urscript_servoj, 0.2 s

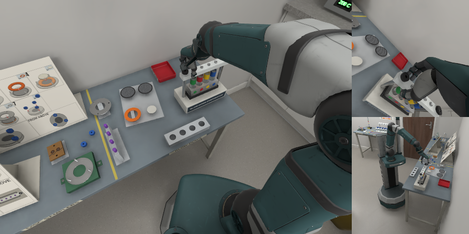R joints -30 4 112 26 -12, 500 259 1013, 8 -10 -99, 77 63 0, 40, tips 15 21 124, 25 79 126, 6 73 125. Torso joints 525. Base. Camera 7 191 1462, 51 13 -85, 25 -97 0
servoj([-0.5153, 0.0719, 1.9554, 0.4571, -0.2141])
rq_move(149)
set_thumb([0.015, 0.021, 0.124])
set_index([0.025, 0.079, 0.126])
set_middle([0.006, 0.073, 0.125])
set_torso([0.525])
set_base([0.000, 0.000, 0.0000])

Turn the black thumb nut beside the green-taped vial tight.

servoj([-0.5149, 0.1613, 1.8470, 0.4770, -0.2222])
rq_move(162)
set_index([0.024, 0.070, 0.125])
set_middle([0.006, 0.072, 0.125])
set_base([0.000, 0.000, -0.0007])
